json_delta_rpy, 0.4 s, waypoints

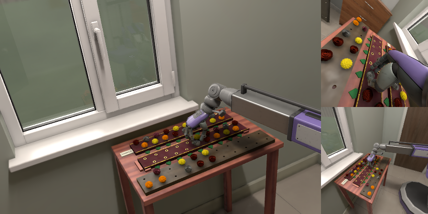R 671 430 46, 0 0 -100, 2 100 0, 23, tips 15 27 121, 24 65 123, 5 65 123, -7 29 65, -17 31 57. Camera -427 711 804, 88 -11 -46, -19 -97 -12

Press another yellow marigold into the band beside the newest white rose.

{"arm": {"position": {"x": -46.4, "y": -7.0, "z": 18.6}, "rotation": {"roll": 0.0, "pitch": 0.0, "yaw": 0.1}, "grip": 0.50, "thumb": {"thumb_x": -0.1, "thumb_y": -10.7, "thumb_z": 1.0}, "index": {"index_x": 0.0, "index_y": 12.9, "index_z": 0.0}, "middle": {"middle_x": 1.0, "middle_y": 12.5, "middle_z": 0.0}, "ring": {"ring_x": -0.7, "ring_y": 1.0, "ring_z": 9.4}, "little": {"little_x": -0.6, "little_y": 0.1, "little_z": 9.4}}}
